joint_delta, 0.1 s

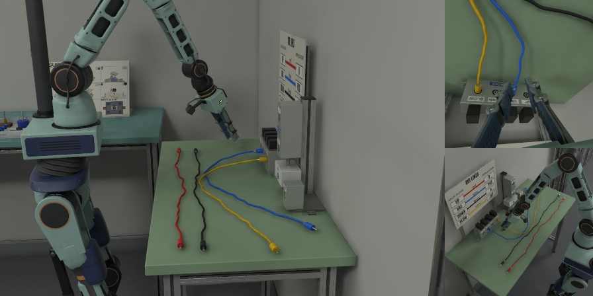R joints 12 29 21 125 -20 -1 -2, 541 102 980, 45 21 -87, -45 89 -1, 28. Torso joints 441. Base. Camera 225 -1653 1469, 15 94 -29, 99 -16 -1

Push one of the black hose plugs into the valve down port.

R581516604512449516455500 B500500500
